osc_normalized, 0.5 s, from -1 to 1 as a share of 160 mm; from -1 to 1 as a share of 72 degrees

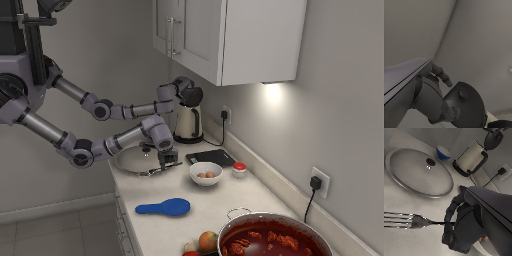R 605 -133 105, -1 0 -100, 27 96 0, 0, tips 15 37 108, 21 52 109, 5 44 68, -12 41 61, -27 39 55. L 747 307 314, 35 69 -63, -47 -44 -76, 27, tips 15 -18 125, 23 -75 125, 5 -44 74, -11 -40 66, -27 -38 59. Base. Camera 566 -1403 830, 11 91 -39, 99 -11 3

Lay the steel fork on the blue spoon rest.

[0.002, -0.162, -0.015, 0.004, 0.019, -0.280, 0.99, 0.000, 0.000, 0.000, 0.000, 0.000, 0.000, 0.000, 0.000, 0.000, 0.000, 0.000, 0.000, 0.000, 0.000, 0.000, -0.503, -0.072, 0.081, -0.233, -0.061, 0.001, 0.43, 0.000, 0.000, 0.000, 0.000, 0.000, 0.000, 0.000, 0.000, 0.000, 0.000, 0.000, 0.000, 0.000, 0.000, 0.000, 0.000, 0.000, 0.000]
